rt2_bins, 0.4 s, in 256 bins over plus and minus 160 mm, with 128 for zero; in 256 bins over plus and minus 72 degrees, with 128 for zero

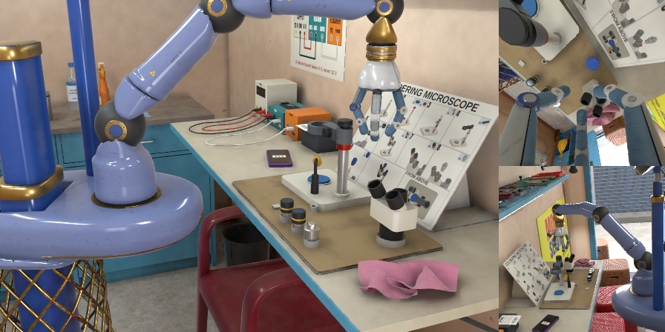R 617 -41 220, 1 0 -100, 70 -71 1, 41, tips 0 -29 147, 25 14 146, -25 14 146. Base. Camera 397 -1118 507, -4 95 -32, 100 4 -1

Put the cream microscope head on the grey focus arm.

0 143 94 120 128 129 189 180 128 128 128 128 128 128 128 128 128 128 128 128
